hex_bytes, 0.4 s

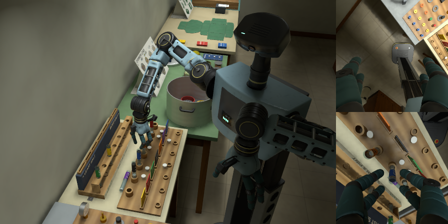R -106 1016 1140, 0 100 0, 64 0 -77, 29, tips 19 -22 131, 19 22 131, -19 23 131, -19 -23 131. L 202 664 577, 0 100 0, -59 0 81, 112, tips 19 66 131, 19 -66 131, -19 -66 131, -19 66 131. Base. Camera 1189, 1 59 81, 100 -2 0

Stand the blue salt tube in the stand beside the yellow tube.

7FC7F780B800800800BEF800800800800800800800800800800800800806806801800800800000800800800800800800800800800800800800800800800
